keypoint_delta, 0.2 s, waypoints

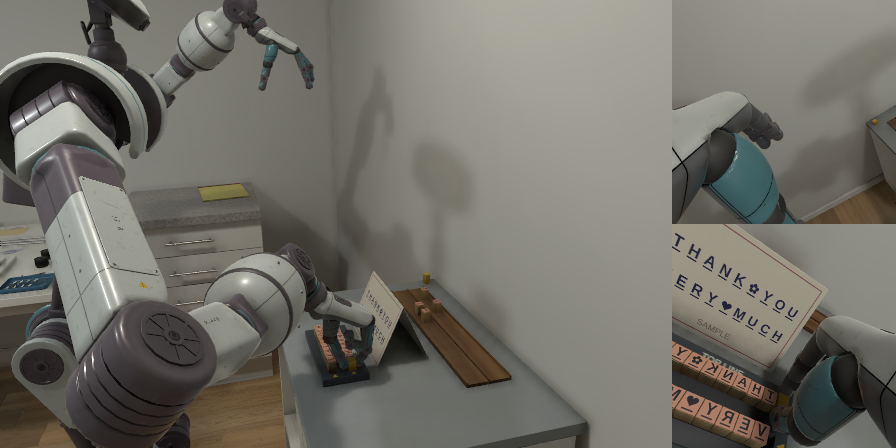R 13 578 901, 3 100 -1, 99 -3 14, 2, tips 21 42 153, 24 73 155, 9 56 79. L -153 35 1560, 0 100 0, -97 0 -22, 119, tips 21 14 152, 30 -130 154, 6 -130 154. Base. Camera 619, -1 30 95, 100 3 0

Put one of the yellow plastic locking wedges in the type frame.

R500509500503499500494500499t503520493i504478492m500500500 L501500500 B500500500
